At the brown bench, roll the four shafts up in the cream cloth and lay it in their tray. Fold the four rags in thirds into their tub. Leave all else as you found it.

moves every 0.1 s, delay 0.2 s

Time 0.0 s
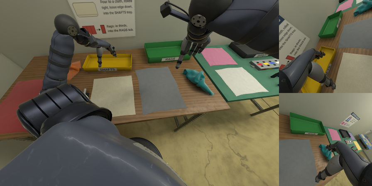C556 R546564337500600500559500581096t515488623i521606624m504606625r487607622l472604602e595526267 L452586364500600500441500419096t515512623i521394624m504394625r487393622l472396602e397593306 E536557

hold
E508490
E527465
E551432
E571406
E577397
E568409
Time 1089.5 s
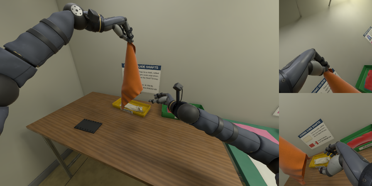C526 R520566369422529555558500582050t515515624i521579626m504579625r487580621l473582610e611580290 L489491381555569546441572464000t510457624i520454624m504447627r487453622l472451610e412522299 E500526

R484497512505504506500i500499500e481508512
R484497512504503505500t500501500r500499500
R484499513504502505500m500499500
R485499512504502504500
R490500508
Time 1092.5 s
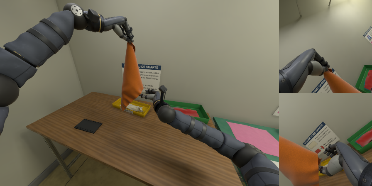C526 R507563379424511565565500576047t515516624i521578626m504578625r487578621l473581610e595588299 L489491381555569546441572463000t510457624i520454624m504447627r487453622l472451610e412522298 E500526

hold
hold
hold
hold
hold
hold
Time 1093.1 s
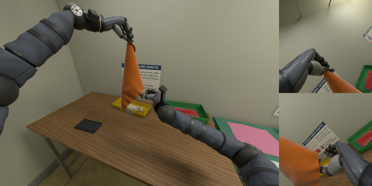C526 R507563379424511565565500576047t515516624i521578626m504578625r487578621l473581610e595588299 L489491381555569546441572463000t510457624i520454624m504447627r487453622l472451610e412522298 E500526

hold
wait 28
R497500505500496501500
R495501510500492501500
R495501512500491500500
R495501511500491500500i500499500r500499500l500498500
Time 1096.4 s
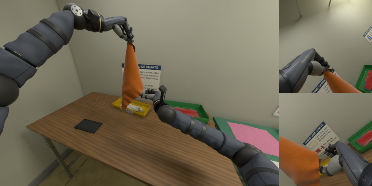C526 R506563380422510562562500579047t515516624i521578626m504578625r487578621l473581610e595587299 L489491381555569546441572463000t510457624i520454624m504447627r487453622l472451610e412522299 E500526

R493501510500492500500t500505500i500497500m500498500
R490500509500493500500t500502500r500498500
R488498508500493500500t500506499i500496499l500499500
R489498508500493500500t499499500i500500499e497490505
R494500505i500501500
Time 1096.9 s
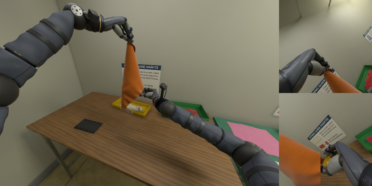C526 R502564386413510549549500587042t516519624i521575626m504576625r487577621l473579610e594585300 L489491381555569546441572463000t510457624i520454624m504447627r487453622l472451610e412522298 E500526

R498500501
Rt500499500
hold
hold
hold
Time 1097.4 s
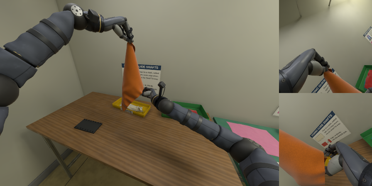C526 R499564387411510545545500589042t515518624i521576625m504576625r487576621l473578610e594583301 L489491381555569546441572463000t510457624i520454624m504447627r487453622l472451610e412522298 E500526

hold
hold
hold
R498499504t500503500i500497500m500497500r500498500
R496499507t500509500i500491500m500491500r500491500l500492500
R496499505t500512500i500488500m500488500r500488500l500490500
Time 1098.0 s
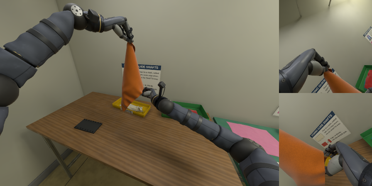C526 R499564387411510545545500589042t515518624i521576625m504576625r487576621l473578610e594583302 L489491381555569546441572463000t510457624i520454624m504447627r487453622l472451610e412522298 E500526

Rt500502500i500499500m500499500r500494500
Rt501507498i500496499m500498499r500494500l500493500
Rt500501500i500498500m500499500r500496500
Rt501506499i500494499m500496499r500494500l500494500
Rt501510497i500493498m500496499
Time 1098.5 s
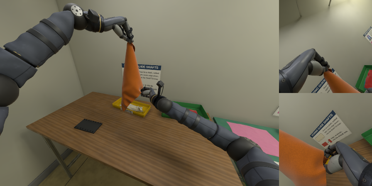C526 R498563389411510545545500589023t515529624i521566625m504568625r487565622l473567610e592583302 L489491381555569546441572463000t510457624i520454624m504447627r487453622l472451610e412522298 E500526

Rt500501500i500498500m500497500r500501500l500501500
Rt499500500m500500501r500499500l500499500
Rt500504500i500498500m500499500
Rt500498501i500501500m499500500
Rt500504499i500497499m500498499r500498500l500497500
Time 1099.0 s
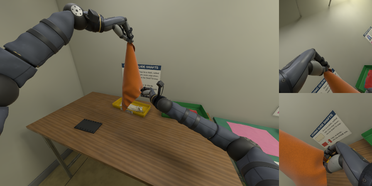C526 R498563389411510545545500589014t515533623i521562625m504563625r487561622l473563610e592583302 L489491381555569546441572463000t510457624i520454624m504447627r487453622l472451610e412522298 E500526

Rt500498500i500501500m500499500
Rt500506499i500497500m500498500
Rt501511497i499494499m500497500r500499500
Rt501512496m500497499
Rt501509497i500494498m500497499r500498500l499498500
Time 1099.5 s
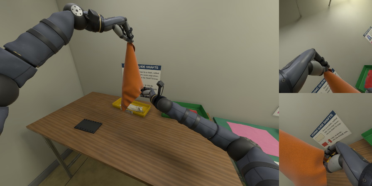C526 R498563389411510545545500589008t516538623i521559625m504561625r487558622l473560610e592583302 L489491381555569546441572463000t510457624i520454624m504447627r487453622l472451610e412522298 E500526

Rt501507497m500497499r500497500
Rt501507498r500498500
hold
Ri499494498r500499500l500499500
Rt500507498m500498500
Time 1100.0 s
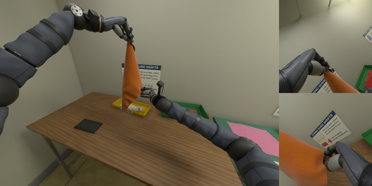C526 R498563389411510545545500589000t516544621i521557624m504558624r487556622l472558610e592583302 L489491381555569546441572463000t510457624i520454624m504447627r487453622l472451610e412522298 E500526

Ri499493498l500499500
Rr500499500l500499500
Rt501508497i500492498m500498500r500498500l500498500
hold
R502499500500499499500i500491497 L501500498500501500500
R505499500501498497500t501509496m501498499r500499500l500499500 L503500494500502501500
R508498500502498496500 L504500491500502501500
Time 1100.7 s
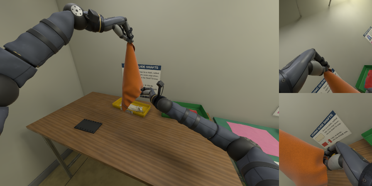C526 R498563389411510545545500589000t516544622i521557625m504555624r487553622l472555610e593583302 L489491381555569546441572464000t510457624i520454624m504447627r487453622l472451610e412522298 E500526

R510497500502497495500 L506499489500502501500
R511497499503497494500 L506500487500503502500
R512497500503497493500 L507500486500504502500
R513497500503496492500 L508500485499504502500
R515495500503496492500 L508500484499504502500
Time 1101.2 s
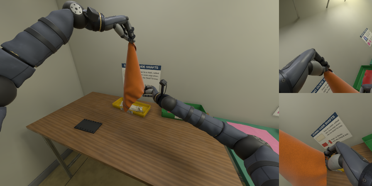C526 R503563389410517541540493591000t516545622i522556625m505555624r487552622l472554610e598577300 L492492376556571544437570466000t510457624i520454624m504447627r487453622l472451610e411522298 E500526

R516496500503496491500 L509501482500505502500
R516495499504495490500e514473494 L510502481500505502500
R516494500504494490500e515470492 L510503480499505503500
R518494500504495490500e514470492 L511503479499505503500
R518494499504495489500 L512504479499506503500
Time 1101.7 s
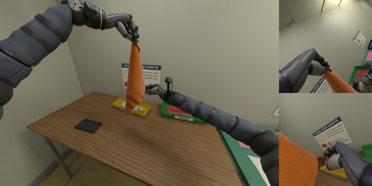C526 R511561389411529535530481593000t516545622i522556625m505555624r487552622l472554610e606565297 L497493366556573538432568471000t510457624i520454624m504447627r487453622l472451610e409521297 E500526

R519494498504494488500 L512505478500506503500e498498497
R519494499505493488500 L512506478500506503500e497498497
R517494498505494489500 L512506479499506502500e498499499
R515495498504494489500 L512507480499506502500
R511497498503495491500 L510507483499505502500
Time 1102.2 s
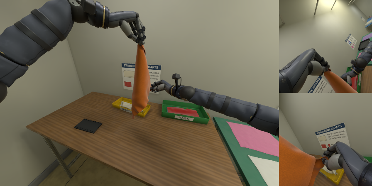C526 R521558388415544529515468594000t516545621i522556625m505555624r487552622l472554610e611545291 L503495355556576532426563478000t510457624i520454624m504447627r487453622l472451610e408520296 E500526

R514495500503497492500e477438488 L507506485500504502500
R515496500503498492500e476450489 L507505487500504502500
R517494499503497492500e482465490 L509506486499504502500
R517496497503495490500e492481492 L513509481499506503500
R520495497505494487500e501491492 L516513478500507503500
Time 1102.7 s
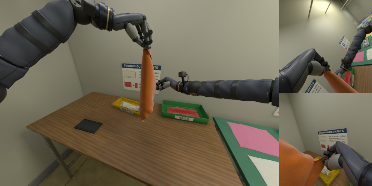C526 R529556388421555526503460592000t516545621i522556625m505555624r487552622l472554610e602518285 L508499346555579527422560484000t510457624i520454624m504447627r487453622l472451610e409521296 E500526

R521496497505493486500t501508497e506497493 L517516477500507503500
R521496496505493486500e507499493 L516516476499507503500
R520495495505493486500e506499493 L515517476499507504500
R518496496505494488500e505499494 L514516480499506503500
R511498498503496493500e502499497 L508510489
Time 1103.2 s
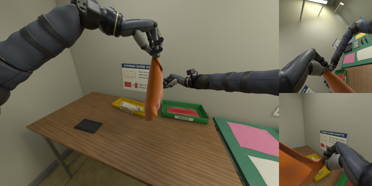C526 R539554385433570523482455587000t516545621i522556625m505555624r487552622l472554610e604516281 L516506334554582519417556493000t510457624i520454624m504446627r487453622l472451610e409522297 E500526

R503499500501499497500e501500499 L503503496500501501500
R499500500 L499500500
hold
hold
hold
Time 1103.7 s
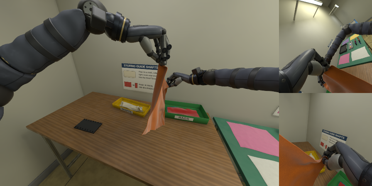C526 R543553385439576522474454585000t516546621i522557625m505555624r487552622l472554610e605516280 L519510330552584517415553496000t510457624i520454624m504446627r487453622l472451610e410522297 E500526

hold
hold
hold
hold
hold
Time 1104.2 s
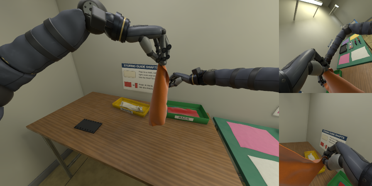C526 R543553385438576523474454585000t516546621i522557625m505555624r487552622l472554610e605516280 L519510330552584517416553496000t510457624i520454624m504446627r487453622l472451610e409522297 E500526

hold
L500500500
hold
hold
hold
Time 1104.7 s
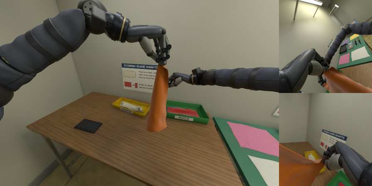C526 R543553385438576523474454585000t516546621i522557625m505555624r487552622l472554610e605516280 L519510330552584517416553496000t510457624i520454624m504446627r487453622l472451610e409522297 E500526

hold
hold
hold
hold
hold
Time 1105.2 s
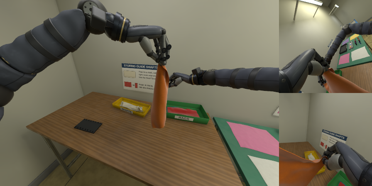C526 R543553385438576523474454585000t516546621i522557625m505555624r487552622l472554610e605516280 L519510330552584517416553496000t510457624i520454624m504446627r487453622l472451610e410522297 E500526

hold
hold
hold
hold
hold
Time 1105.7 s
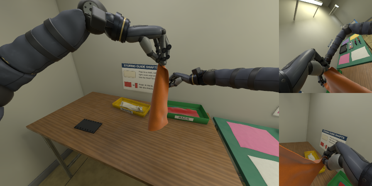C526 R543553385438576523474454585000t516546621i522557625m505555624r487552622l472554610e605516280 L519510330552584517416553496000t510457624i520454624m504446627r487453622l472451610e410522297 E500526

hold
hold
hold
hold
hold
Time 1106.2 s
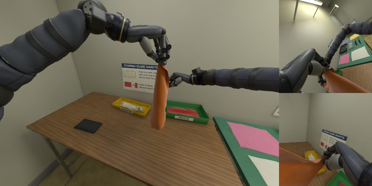C526 R543553385438576523474454585000t516546621i522557625m505555624r487552622l472554610e605516280 L519510330552584517416553496000t510457624i520454624m504446627r487453622l472451610e410522297 E500526

hold
hold
hold
hold
hold
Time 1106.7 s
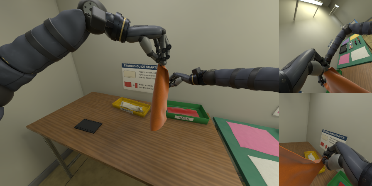C526 R543553385438576523474454585000t516546621i522557625m505555624r487552622l472554610e605516280 L519510330552584517416553496000t510457624i520454624m504446627r487453622l472451610e410522297 E500526

hold
hold
hold
hold
hold
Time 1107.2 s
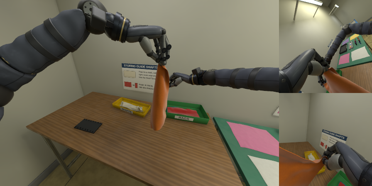C526 R543553385438576523474454585000t516546621i522557625m505555624r487552622l472554610e605516280 L519510330552584517416553496000t510457624i520454624m504446627r487453622l472451610e410522297 E500526

hold
hold
hold
hold
hold
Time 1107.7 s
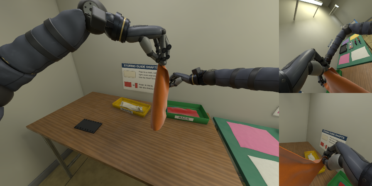C526 R543553385438576523474454585000t516546621i522557625m505555624r487552622l472554610e605516280 L519510330552584517416553496000t510457624i520454624m504446627r487453622l472451610e410522297 E500526

hold
hold
hold
hold
hold
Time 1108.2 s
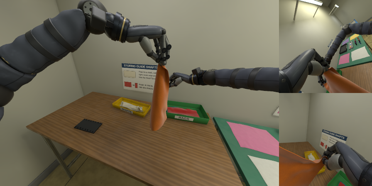C526 R543553385438576523474454585000t516546621i522557625m505555624r487552622l472554610e605516280 L519510330552584517416553496000t510457624i520454624m504446627r487453622l472451610e410522297 E500526

hold
hold
hold
hold
hold
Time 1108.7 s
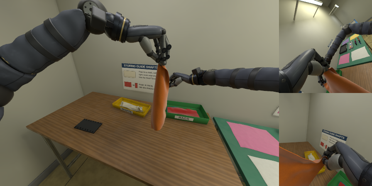C526 R543553385438576523474454585000t516546621i522557625m505555624r487552622l472554610e605516280 L519510330552584517416553496000t510457624i520454624m504446627r487453622l472451610e410522297 E500526

hold
hold
hold
hold
hold
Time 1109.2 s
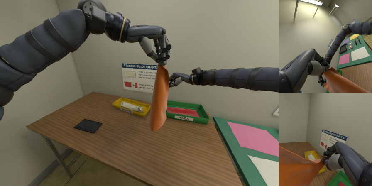C526 R543553385438576523474454585000t516546621i522557625m505555624r487552622l472554610e605516280 L519510330552584517416553496000t510457624i520454624m504446627r487453622l472451610e410522297 E500526

hold
hold
hold
hold
hold
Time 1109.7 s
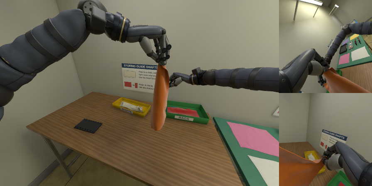C526 R543553385438576523474454585000t516546621i522557625m505555624r487552622l472554610e605516280 L519510330552584517416553496000t510457624i520454624m504446627r487453622l472451610e410522297 E500526

hold
hold
hold
hold
hold
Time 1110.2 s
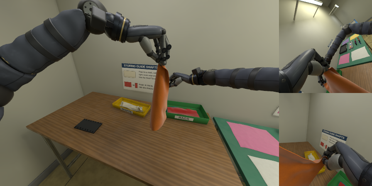C526 R543553385438576523474454585000t516546621i522557625m505555624r487552622l472554610e605516280 L519510330552584517416553496000t510457624i520454624m504446627r487453622l472451610e410522297 E500526

hold
hold
hold
hold
hold
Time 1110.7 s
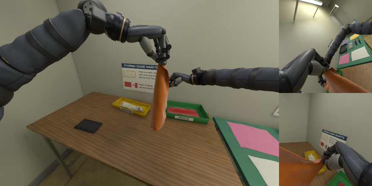C526 R543553385438576523474454585000t516546621i522557625m505555624r487552622l472554610e605516280 L519510330552584517416553496000t510457624i520454624m504446627r487453622l472451610e410522297 E500526

hold
hold
hold
hold
hold
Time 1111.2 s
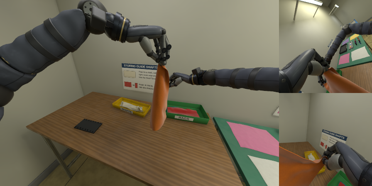C526 R543553385438576523474454585000t516546621i522557625m505555624r487552622l472554610e605516280 L519510330552584517416553496000t510457624i520454624m504446627r487453622l472451610e410522297 E500526

hold
hold
hold
hold
hold
